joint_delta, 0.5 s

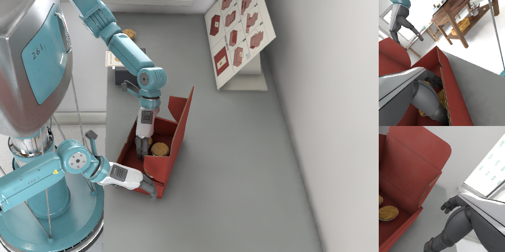R joints 7 44 -36 123 5 -59 60, 419 -201 916, 17 17 -97, 98 -3 17, 84, tips 15 -3 125, 21 97 125, 4 96 125. L joints 21 14 -43 84 49 -61 -47, 381 26 801, 0 0 -100, -19 98 0, 88, tips 15 9 124, 21 -95 126, 4 -93 126. Torso joints 407. Base. Camera 567 -756 1956, -4 61 -79, 97 20 11

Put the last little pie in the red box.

R500500500500500500500499t500501500m500500500 L500501500502500499501496t500495501i500499500m500497500 B500500500
